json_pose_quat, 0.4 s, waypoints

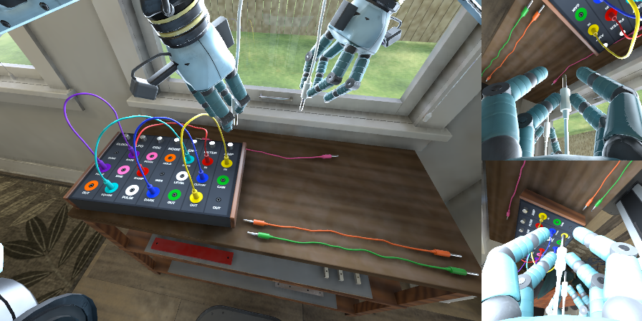R 509 -68 348, -9 35 -93, -88 -46 -9, 25, tips 19 -21 131, 19 21 131, -19 11 134, -19 -14 134. L 408 88 343, 27 -23 -93, 69 72 3, 32, tips 19 24 131, 19 -24 131, -19 -7 132, -19 17 131. Base. Camera 131 15 536, 66 12 -75, 18 -98 0
{"right": {"position": [0.509, -0.068, 0.348], "rotation": [0.132, -0.846, 0.501, 0.129], "gripper": 0.025, "thumb": [0.019, -0.021, 0.131], "index": [0.019, 0.021, 0.131], "middle": [-0.019, 0.011, 0.134], "ring": [-0.019, -0.014, 0.134]}, "left": {"position": [0.408, 0.088, 0.343], "rotation": [0.174, 0.370, 0.911, -0.056], "gripper": 0.032, "thumb": [0.019, 0.024, 0.131], "index": [0.019, -0.024, 0.131], "middle": [-0.019, -0.007, 0.132], "ring": [-0.019, 0.017, 0.131]}, "base": [0.000, 0.000, 0.000]}

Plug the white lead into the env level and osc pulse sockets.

{"right": {"index": [0.019, 0.020, 0.131], "middle": [-0.019, -0.002, 0.129], "ring": [-0.019, -0.004, 0.131]}, "left": {"thumb": [0.019, 0.025, 0.131], "middle": [-0.019, 0.006, 0.125], "ring": [-0.019, 0.004, 0.126]}, "base": [-0.017, 0.117, -0.002]}
